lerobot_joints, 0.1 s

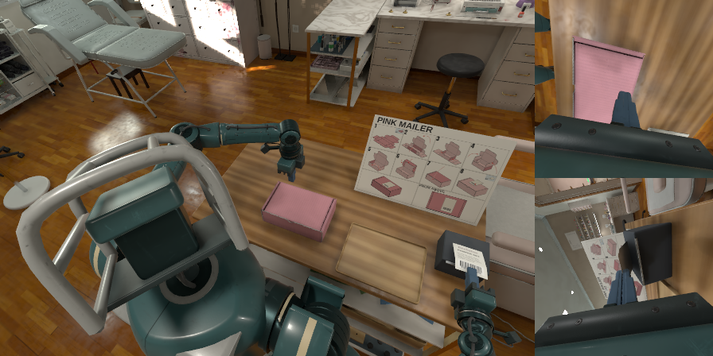R joints 142 137 -144 105 -69 17 31, 420 -533 113, 98 1 -18, -18 0 -98, 0. L joints 99 13 -103 74 101 -82 -32, 526 36 155, 1 0 -100, 100 -1 1, 0. Torso joints 429. Base. Camera -62 -248 897, 56 37 -74, 45 -89 -10
{"right_j1.pos": 142.2, "right_j2.pos": 137.0, "right_j3.pos": -144.2, "right_j4.pos": 104.9, "right_j5.pos": -69.4, "right_j6.pos": 17.1, "right_j7.pos": 30.9, "right_grip.pos": 0, "left_j1.pos": 99.0, "left_j2.pos": 13.0, "left_j3.pos": -102.5, "left_j4.pos": 73.5, "left_j5.pos": 100.9, "left_j6.pos": -82.5, "left_j7.pos": -31.6, "left_grip.pos": 0, "t1.pos": 429.2, "forward.pos": 0.0, "left.pos": 0.0, "turn_left.pos": 0.0}

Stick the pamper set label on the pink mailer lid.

{"right_j1.pos": 134.5, "right_j2.pos": 132.0, "right_j3.pos": -143.4, "right_j4.pos": 110.3, "right_j5.pos": -69.9, "right_j6.pos": 9.5, "right_j7.pos": 36.9, "right_grip.pos": 0, "left_j1.pos": 99.0, "left_j2.pos": 13.0, "left_j3.pos": -102.5, "left_j4.pos": 73.5, "left_j5.pos": 100.9, "left_j6.pos": -82.6, "left_j7.pos": -31.6, "left_grip.pos": 0, "t1.pos": 428.2, "forward.pos": 0.0, "left.pos": 0.0, "turn_left.pos": 0.0}
